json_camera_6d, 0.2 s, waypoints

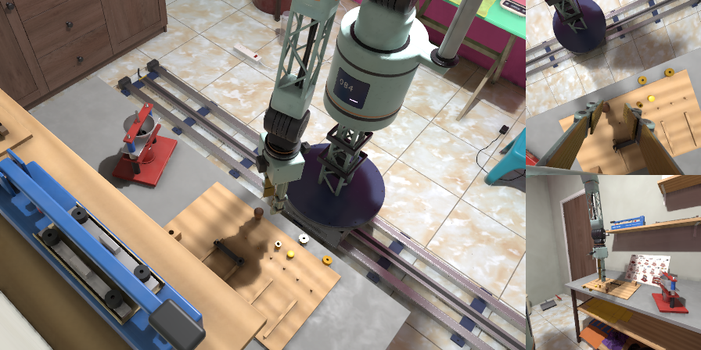R 28 70 1354, -8 59 81, 33 78 -53, 52. Camera 1262, 7 -59 -80
{"arm": {"position": [0.028, 0.070, 1.354], "rotation": [0.941, -0.221, 0.255, 0.328, 0.780, -0.533], "gripper": 0.052}}

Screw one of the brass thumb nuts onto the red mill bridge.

{"arm": {"position": [0.077, 0.107, 1.356], "rotation": [0.825, -0.421, 0.377, 0.561, 0.687, -0.462], "gripper": 0.052}}
